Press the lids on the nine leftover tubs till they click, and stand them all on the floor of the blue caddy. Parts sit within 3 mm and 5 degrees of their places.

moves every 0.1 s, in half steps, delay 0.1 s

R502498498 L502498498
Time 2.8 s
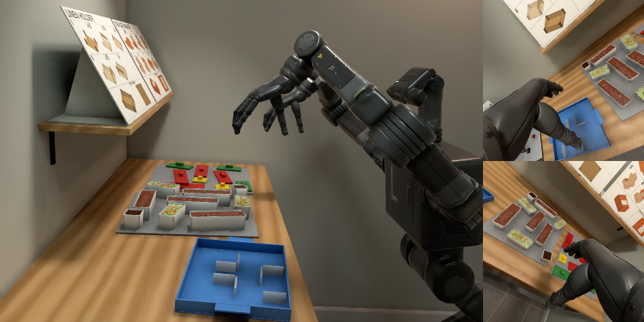C515 R541563604500600500400500496096t515488623i521606624m504606625r487607622l472604602e599552666 L516547506500600500600500504096t515512623i521394624m504394625r487393622l472396602e580535449

hold
Ri501500500r500489501l500498501
Ri502500500m501500500r500458494l502476507
Ri502500500m502500500r502437467l506446496
Rm502500500r503449447l507439468
Rr502477457l505461455
Rl501488464
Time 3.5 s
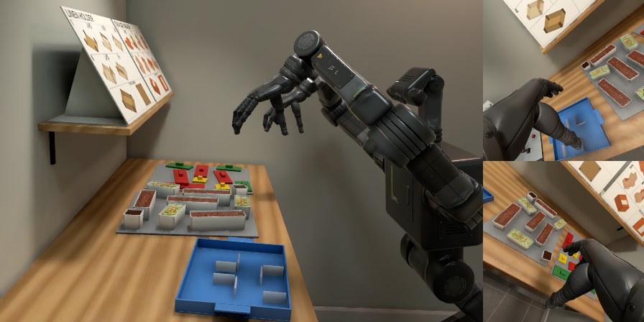C515 R541563604500600500400500496096t515488623i523605624m506606625r489543591l477550598e599552666 L516547506500600500600500504096t515512623i521394624m504394625r487393622l472396602e580535449

Rr500500496l500500486
Rr500500498l500502495
Rr500500498l500501497
Rr500500498 Li501500500r500511501l500502501
Rr500500498l501500498 Li502500500m501500500r500542494l502524507
Rr500500498l501500499 Li502500500m502500500r502563467l506554496
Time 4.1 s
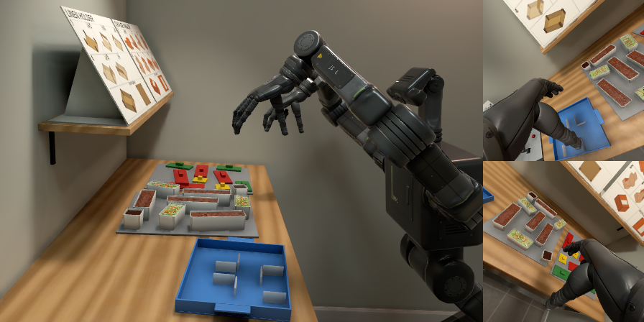C515 R541563604500600500400500496096t515488623i523606624m506606625r490540569l478539560e599552666 L516547506500600500600500504096t515512623i521394624m504394625r488396622l472396603e580535449

Lr503551448l507561468
Rr500500499 Ll505539455
Ll501511465
Ll500499484
Rr500501499 Lr500499495l500499494
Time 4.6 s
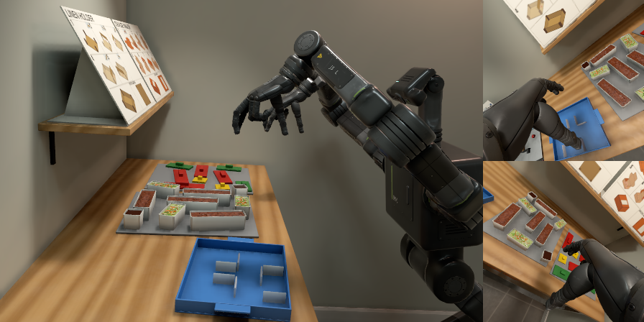C515 R541563604500600500400500496096t515488623i523606624m506606625r490540567l479539559e599552666 L516547506500600500600500505096t515512623i523394624m506394625r490460571l479462566e580535449

Ll501500497 B504502498
B514507492
B527515483
B539522476
B548526471
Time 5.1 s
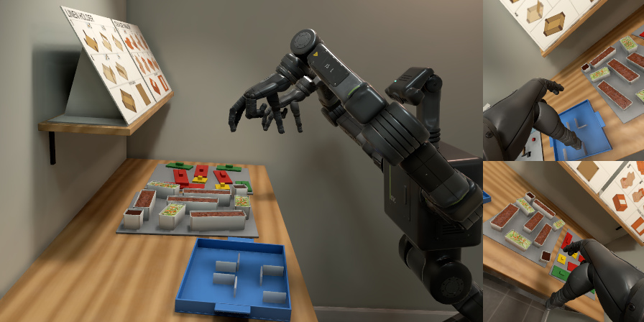C515 R539562604500600499400500498096t515488623i523606624m506606625r490540566l479539559e596552664 L512546507500600500600500502096t515512623i523394624m506394625r490460566l479461560e573535447

B553528469
B554528468
B549526470
B540521475
B530516482
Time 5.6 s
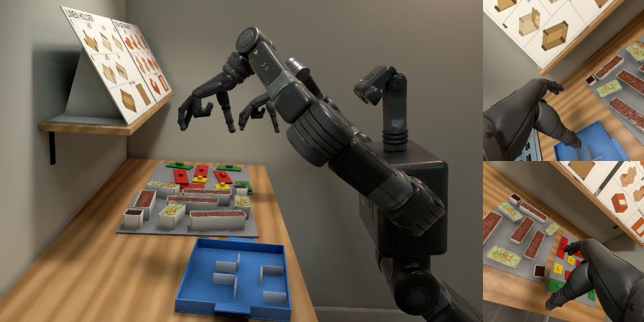C515 R520563601501600500400501508096t515488623i523606624m506606625r490540566l479539559e584552655 L483547507501600500600499492096t515512623i523394624m506394625r490460566l479461560e537535442

B516508491
hold
hold
hold
hold
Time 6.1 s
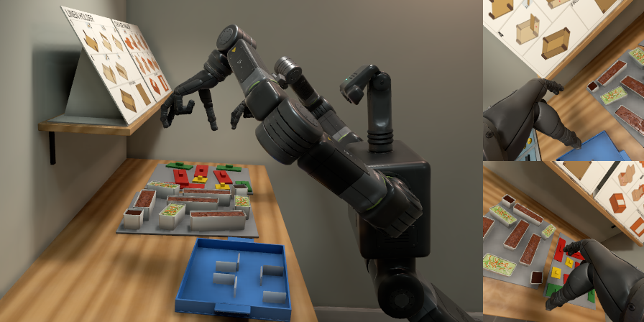C515 R514563601500600500401500512096t515488623i523606624m506606625r490540566l479539559e581552653 L473546508500600500599500488096t515512623i523394624m506394625r490460566l479461560e527535441

hold
hold
hold
hold
hold
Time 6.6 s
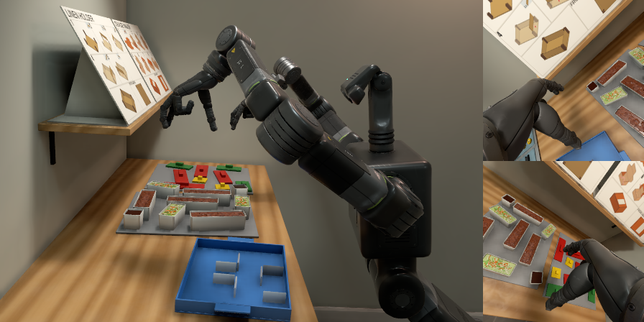C515 R513563601501600500401501512096t515488623i523606624m506606625r490540566l479539559e580552653 L472547509500600500599500488096t515512623i523394624m506394625r490460566l479461560e526535442

hold
R500500498 L500502498
R498514498e472536501 L498516498e473542509
R498532498500500498500e448574501 L496534498500500498500e450584519
R494552499e436598500 L492554499e438610526
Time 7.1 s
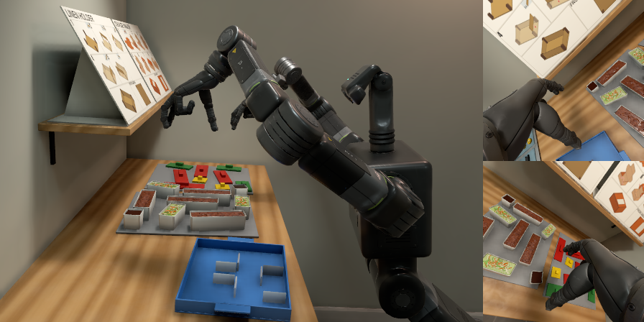C515 R513564601500600500401500512096t515488623i523606624m506606625r490540566l479539559e579555653 L473548509500600500599500488096t515512623i523394624m506394625r490460566l479461560e525538442

R496554498e440596498 L496556500e444608525
R502546498e441590495 L504548498e450598527
R510534497e445578493 L510532497e462578524
R512514497500500502500e463546493 L514512497500500502500e481540512
R510498497 L512496497
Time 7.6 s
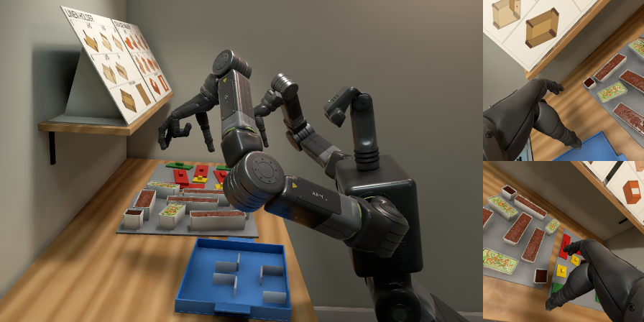C515 R512577601501600499401501512096t515488623i523606624m506606625r490540566l479539559e563578652 L471562509501600500599499488096t515512623i523394624m506394625r490460566l479461560e511564448

L510490497
hold
R500502498
hold
E507498
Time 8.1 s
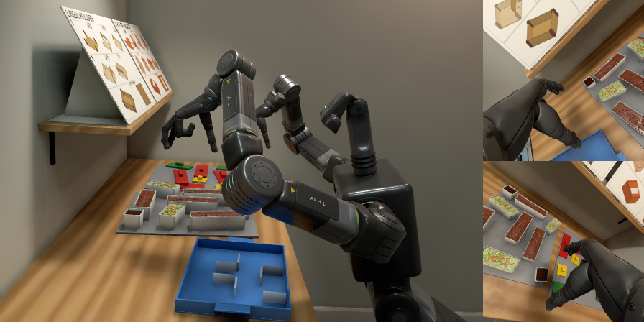C515 R514577601500600500401500512096t515488623i523606624m506606625r490540566l479539559e562580652 L473561509500600500599500488096t515512623i523394624m506394625r490460566l479461560e511564448

E529491
E562482
E595472
E616466
E617466
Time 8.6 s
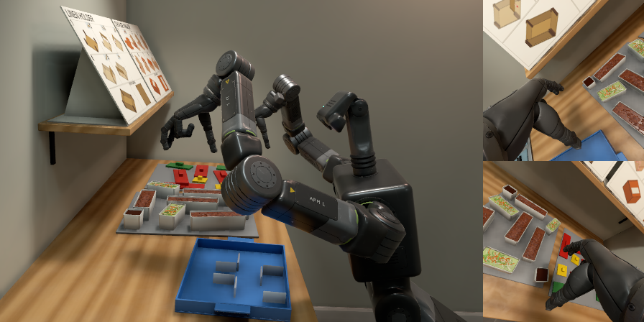C515 R513577601500600499401501512096t515488623i523606624m506606625r490540566l479539559e562580652 L473561509501600500599499488096t515512623i523394624m506394625r490460566l479461560e511564448

E599471
E565481
hold
hold
hold
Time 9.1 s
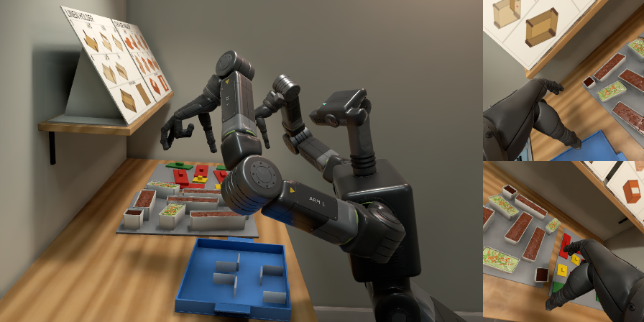C515 R513577601500600499401501512096t515488623i523606624m506606625r490540566l479539559e562580652 L473561509501600500599499488096t515512623i523394624m506394625r490460566l479461560e511564448

hold
hold
hold
R491508511502508501500t500502501i500495501m500498500e511500505 L494512484500508500500t500498501i501505501m500502500e506508475
R478520524502518501500t500507501i500489501m500492500e526496512 L485528467500518500500t500493501i501511501m500508500e512516448
R463534540500528500500t500511501i501486501m500488500e534498514 L475546446500530500500t500489501i500514501m500512500e515528424
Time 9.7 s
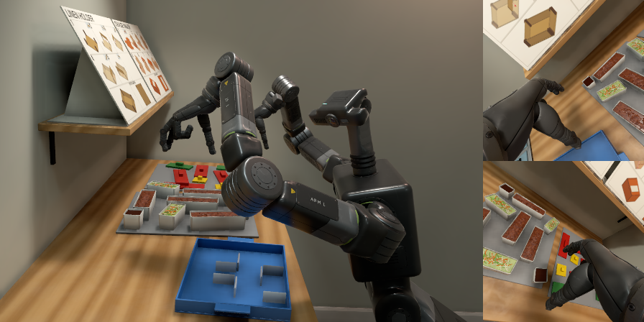C515 R512579603500600500401500516096t515489623i523602625m506605625r490540566l479539559e562580652 L472563507501600500599499485096t515511623i524398625m506395625r490460566l479461560e511565447

R453540551500534500500t500513501i501489500m500488500e532498513 L470556438502538501500t500487501i500512500m500512500e517548418
R448548559500538500500t500511500i500496500m500490500e520506510 L466564434502540501500t500488500i500511500m500512500e514562426
R448548559502540501500t500505500i500497500m500495500e504514505 L465564432502540501500t500488500i500511500m500512500e515564436
R445550560502540501500t500504500i500497500e494518501 L465564432500540500500t500488500i500512500m500512500e517562444
R448548559502540501500t500515500i499491500m500493499r500500498l500500498 L465564432500540500500t500488500i500512500m500512500e519558451
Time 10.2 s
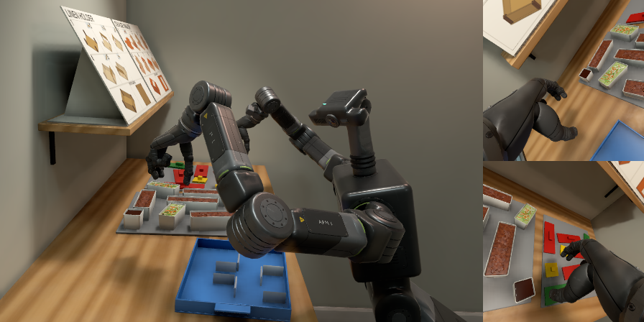C515 R499590617501600500411501546070t515504624i524589626m506590625r490540566l479539559e568581655 L463578491500600500588500453061t515492624i524418626m506415625r490460566l479461560e515576428

R448548559502540501500t500504500i500499500m500498500r500500499l500500501 L466562434500540500500t500489500i500505500m500511500
R448548559501540503500t500497500i500502500r500500501l500500501 L468564432502540501500t500492500i500504500m500505500
R445550560501540503500r500500501 L466566434502542501500t500498500m500504500
R445548560502540501500 L465564435500540500500t500501500m500501500
R446542558502538501500i500501500m500501500 L473556450499532502500t500493499i499505499m500505499r500500498l500500499
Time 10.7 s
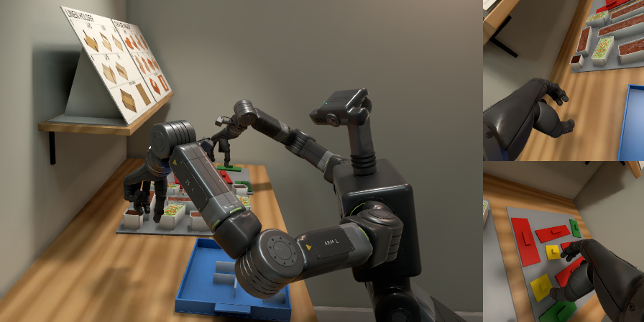C515 R485603632500600500432500574067t515506625i524588626m506588625r490540566l479539560e564585654 L454595475500600501566500425038t515480625i524427626m506427625r490460566l479461560e520590418

R448538559502538501500 L481548462499522502500t500498500i500501500m500501500r500500499
R450532560502540501500 L494528480500512500500i500499500
R448528559502540501500 L500508493r500500501
R446524558500540500500 Ll500500501
R443520556500538500500e441494458
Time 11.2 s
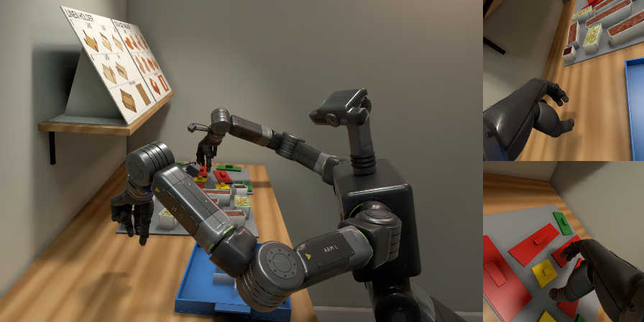C515 R471613648501600500462500592068t515505625i524588626m506588625r490540566l479539560e554587649 L450604468500600501555500416035t515478625i524428625m506428625r490460566l479461559e520595417

R425514543502530501500e431488442
R411506524502518501500
R415502507501508503500
R435498499
R464496496
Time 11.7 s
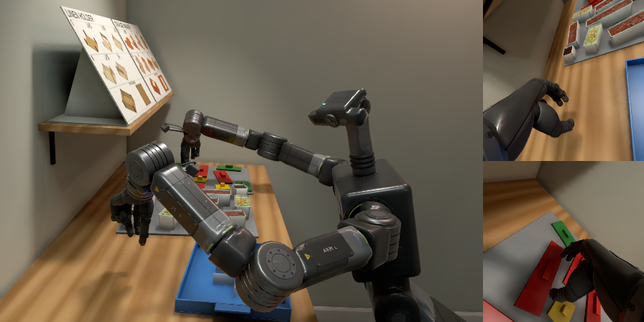C515 R451616656501600500480501598068t515505625i524588626m506588625r490540566l479539560e536585633 L450604468500600500555500416035t515478625i524428625m506428625r490460566l479461560e520595417

R488496497502500501500
R500496500
hold
hold
hold
hold
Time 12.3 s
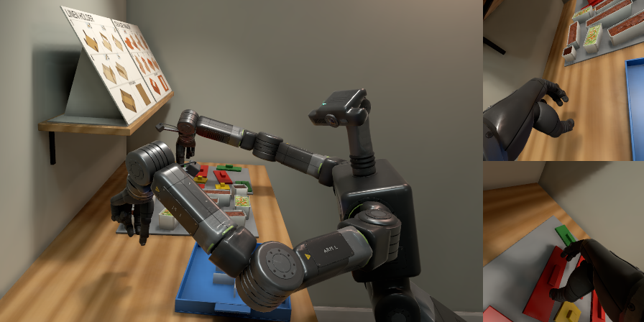C515 R448616656501600500480500598068t515505625i524588626m506588625r490540566l479539560e531584627 L450604468500600500555500416035t515478625i524428625m506428625r490460566l479461560e520595417

R504496498 L503496499
R507496497 L504496500
hold
L503496499
hold
hold
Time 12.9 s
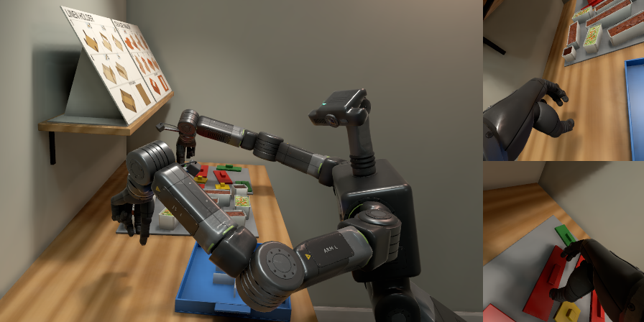C515 R449616656501600500480500598068t515505625i524588626m506588625r490540566l479539560e532584628 L450603468500600500555500416035t515478625i524428625m506428625r490460566l479461560e520595416

R501510498
R502522497t500510500i500496500m500495500r500500499l500500499
R504526498t500501500i500499500m500498500r500499500l501500500
R504520500499500502500t500509500i500496500m500495500r500500499l500500499
R504514500t500497500i500501500m500501500r500500501l501500500
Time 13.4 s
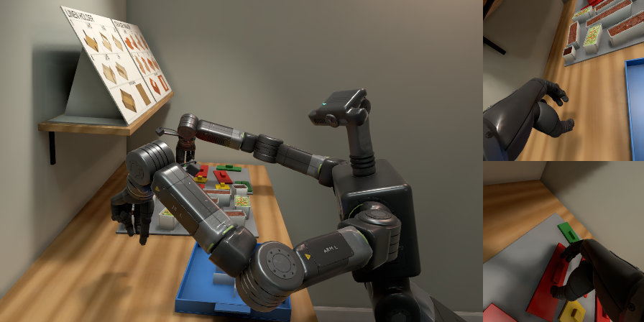C515 R448620655501600500480500598061t515510625i524586626m506586625r490540566l479539559e532586629 L450603468500600500555500416035t515478625i524428625m506428625r490460566l479461560e520595417

R503512499
Ri500501500
hold
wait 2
R503496499t500503500i500496500m500495501
R503494499m500495500
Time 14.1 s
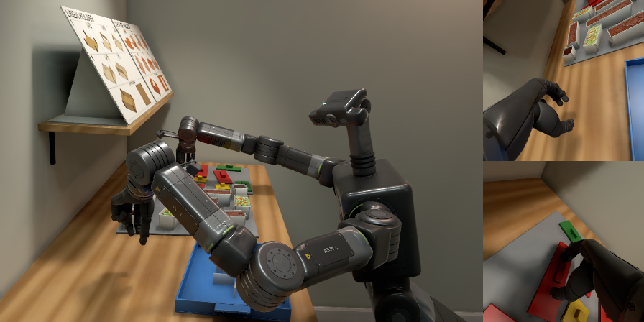C515 R448622655500600500480500598063t515508625i524586626m506586625r490540566l479539559e532587629 L450603468500600500555500416035t515478625i524428625m506428625r490460566l479461560e520595417

R503494499i500496500
Rt500503500i500495500m500495500
Rt500503500i500495500m500495500
Rt500504500i500495500m500495500
Rt500504500i500495500m500495500
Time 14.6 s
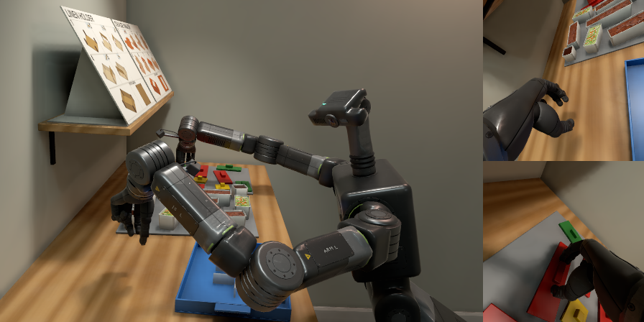C515 R448621655500600500480500598052t515512625i524579626m506578625r490540566l479539559e532587629 L450603468500600500555500416035t515478625i524428625m506428625r490460566l479461560e520595417

Rt500504500i500495500m500495500
Rt500500499i500494500m501500500
Rt500503499i500498499m500498499r500500499
Rt500512498i500496499m500495498r500500498l500500499
R504494498t501521497i499493498m500491497r500500497l500500497
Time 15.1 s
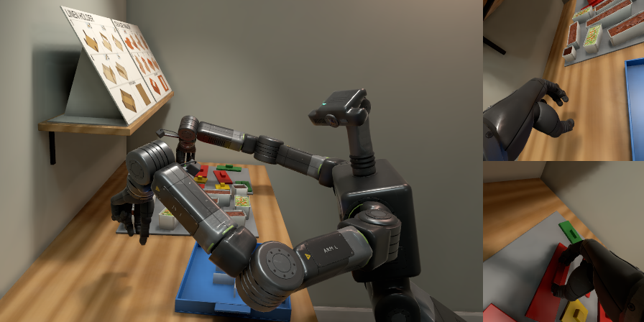C515 R448621655500600500480500598046t515513624i524574626m506574625r490540566l479539559e533587629 L450603468500600500555500416035t515478625i524428625m506428625r490460566l479461560e520595417

R503476488500496500500t502522496i499491498m500491497r500500497
R503452473500490500500i499489498m500489497r500500497l501500497
R503432450500482500500r500500497
R505426429500476500500r500500497l501501498e505466496
R507450407500468500500r500500497l500500498e511478505
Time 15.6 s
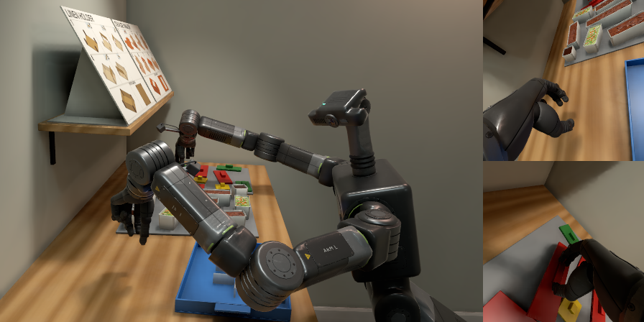C515 R449614650500600500474500596042t515516624i524574625m506573625r490540562l479539556e533584630 L450603468500600500555500416035t515478625i524428625m506428625r490460566l479461560e520595416

R507478396500462500500
R507498388500460500500r500501497l500500498
R505500387500460500500
R505500384498460499500
R507498386498458499500t502521496r499501499l500501499e490498486
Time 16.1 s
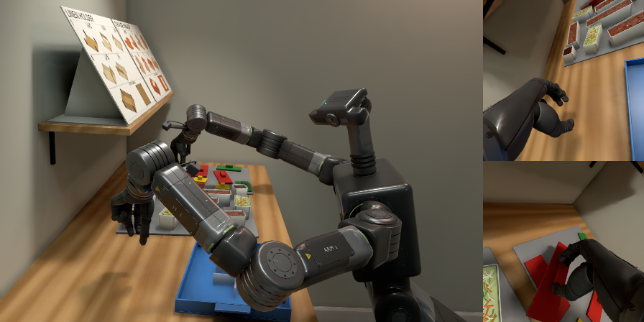C515 R450607623500600501444499583042t515516624i524574625m506573625r490540558l479540553e535582631 L450603468500600500555500416035t515478625i524428625m506428625r490460566l479461560e520595417

R506496386498458499500
R507496388500460500500
R505500387498460499500r500501499l500501499
R505498387497458501500
R507498386497458501500e477496466
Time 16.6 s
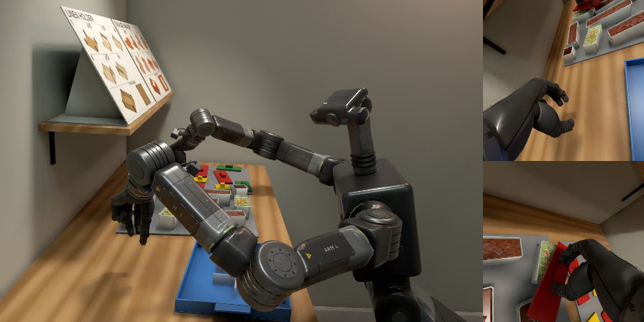C515 R451607594500600501418500558042t515516624i524574625m506573625r490541557l478541552e531583626 L451603468500600500555500416035t515478625i524428625m506428625r490460566l479461560e521595417

R507498386500460500500
R506498386500460500500
R505496387499460502500
R507498388499458502500
R507498388500458500500e477498447
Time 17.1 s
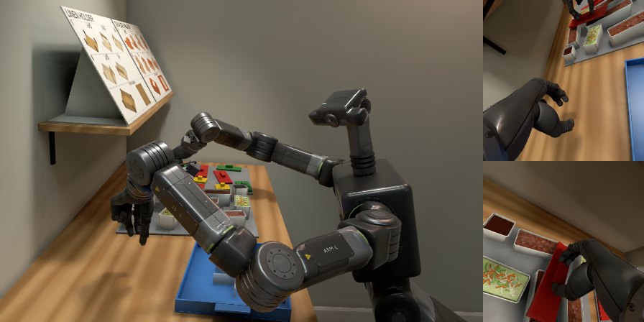C515 R452607564500600501403500524042t515516624i524574625m506573625r490542556l478542551e525582616 L450603468500600500555500416035t515478625i524428625m506428625r490460566l479461560e520595417

R507498388498460499500e477496443
R505496387498460499500
R505498387499460502500
R506498386499458502500
R507498388499460502500
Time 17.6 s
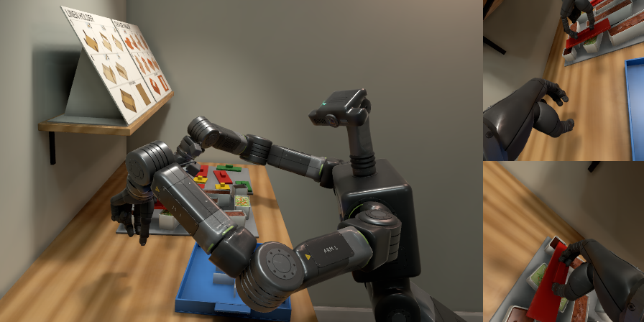C515 R453607535500600501401500488042t515516624i524574625m506573625r490542556l478542551e519582601 L450603468500600500555500416035t515478625i524428625m506428625r490460566l479461560e520595417

R507500388497460501500e487500423
R507512393497462501500t503521496i498489498r500501499e491502425
R506526402499464502500e495496430
R506554423500470500500e498498451
R505570444499478502500e499498468
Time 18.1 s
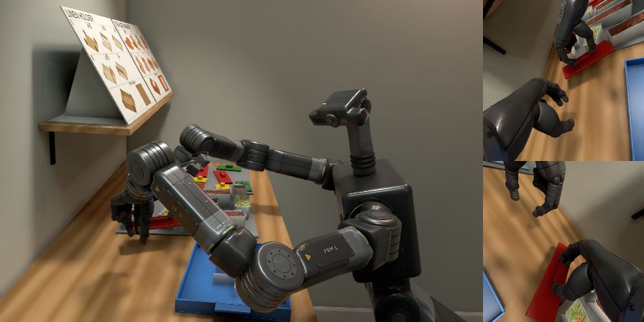C515 R454610506500600500411500455042t516516624i524574625m506573625r490543556l478542551e516582582 L450603468500600500555500416035t515478625i524428625m506428625r490460566l479461560e520595417

R502564471499488502500e498508485
R502540489e498512492
R503518499
R503504502
hold
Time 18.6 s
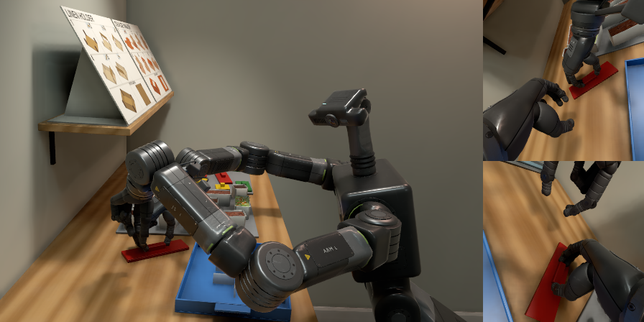C515 R454623498500600500416500445042t516516624i524574625m506573625r490543556l478542551e516583578 L450603468500600501555500416035t515478625i524428625m506428625r490460566l479461560e520595417

hold
hold
hold
R502498504
R503498507
hold
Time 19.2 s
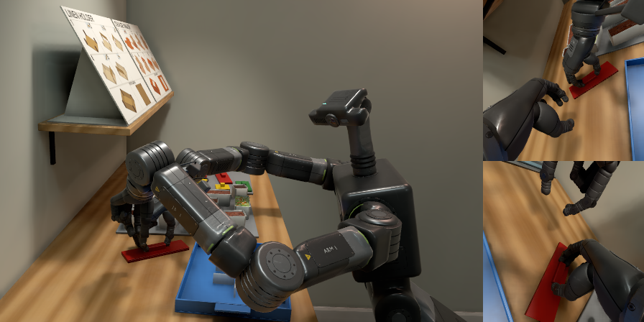C515 R454624498500600500416500446042t516516624i524574625m506573625r490543556l478542551e516583579 L450603468500600501555500416035t515478625i524428625m506428625r490460566l479461560e520595417

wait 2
R502496501t500516498i499492499m500493499
Rt500505500i500497500m500497500
R502494501t500499500i500501500m500501500
R503490502i500501500
R504472505t500499500i500502500m500502500
R506452513500504500500t500498500i500502500m500502500 L504498505
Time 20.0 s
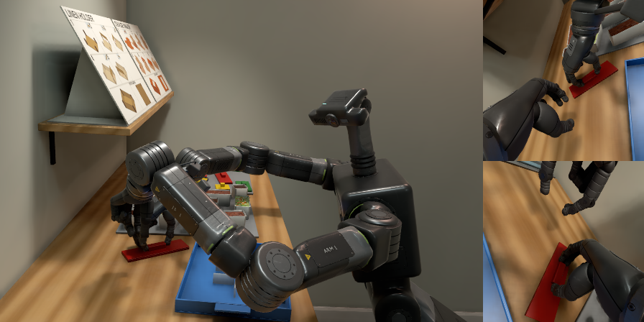C515 R454623498500600500416500446046t516514624i524575625m506574625r490543556l478542551e516583579 L450603468500600500555500416035t515478625i524428625m506428625r490460566l479461560e520595417

R511436538500512500500t500495500i500507500m500507500r500499501l500499501 L507506523
R516436567500522500500t500490500i500512500m500512500r500499502 L510518544
R521454594500532500500t499493500m500511500r500500505l501498505e515464576 L511532571
R524478608498536499500r500499504l501499504e518474587 L513540591
R526494612498536499500r500499507l501498504e521486589 L513544598
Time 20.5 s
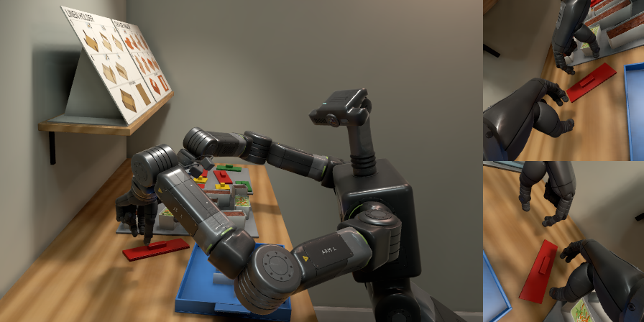C515 R457610510499600500409500458066t516506625i524586626m506586625r490542558l478540553e518575589 L452607476500600500555500416036t515478625i524428625m506428625r490460566l479461560e519597418

R527498614501538498500l500500504e525492584 L515542595499502502500
R528498613501538498500r500499504e529488578 L514536578
R527500610501538498500r500500502l500500503 L511526557
R526496612500538500500 L506512532
R526498612501538498500
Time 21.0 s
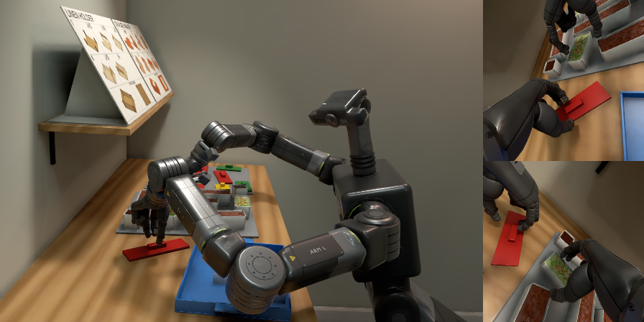C515 R463610539500600500400499490068t515505624i524588626m506588625r490540565l478539559e525572611 L454617497500600500554500416036t515478625i524428625m506428625r490460566l479461560e515602425

R526500612501536498500
R526500612501536498500e541500562
R527498614501538498500e543500558
R526496612501538498500e544500554
R526498612500538500500e547504553
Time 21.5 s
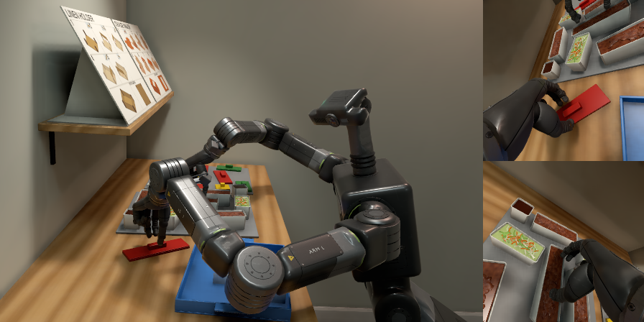C515 R469610568500600500403500524068t515505624i524588626m506588625r490541566l479539560e536572629 L455618498500600500554500416036t515478625i524428625m506428625r490460566l479461560e514602425

R526500612501538498500e546510551 L502498501
R526498612501538498500e548508547
R527500610501538498500e545508541
R525500610502538501500e546510539
R524502610502536501500e544514535
